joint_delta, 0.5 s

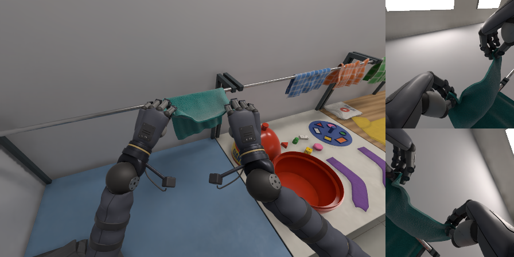R joints 18 32 -39 133 -49 -44 56, 536 -109 1254, 97 5 -24, 23 22 95, 0, tips 14 45 121, 20 57 125, 4 56 124, -13 52 122, -27 54 109. L joints 5 4 -16 131 15 -23 -23, 537 67 1254, 94 -23 -24, -16 32 -93, 0, tips 17 -44 122, 24 -56 125, 5 -54 124, -12 -51 122, -27 -53 110. Torso joints 830. Base. Head 0 42. Camera 134 0 1548, 74 0 -67, 0 -100 0

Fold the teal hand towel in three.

R499499497508499494494500t505524487i500483493m501494498r500501500l500500500 L495501501510500498500500t502473485i496518492m500507497r500499500l500500500 B491500516
